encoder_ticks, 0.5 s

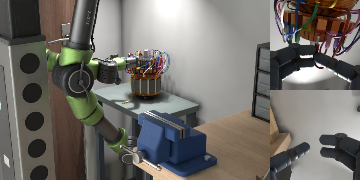R joints 4 -22 62 -141 -57 66, 391 -283 -1, 100 7 0, -7 100 1, 14, tips 0 -16 130, 12 15 131, -12 15 131. L joints -43 -19 100 -88 -93 12, 468 160 188, 99 17 1, -17 98 -6, 0, tips 0 7 128, 12 -8 131, -12 -6 131. Torso joints 665. Base. Camera -619 -1354 672, 55 77 -32, 81 -59 -1
2098,1794,2755,444,1402,2803,14,0,-16,130,12,15,131,-12,15,131,1555,1833,3187,1051,992,2182,0,0,7,128,12,-8,131,-12,-6,131,665,0,0,2048

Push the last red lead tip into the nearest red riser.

2099,1795,2754,443,1402,2804,14,0,-16,130,12,15,131,-12,15,131,1560,1838,3173,1043,994,2203,0,0,0,124,12,0,127,-12,0,128,665,0,0,2048
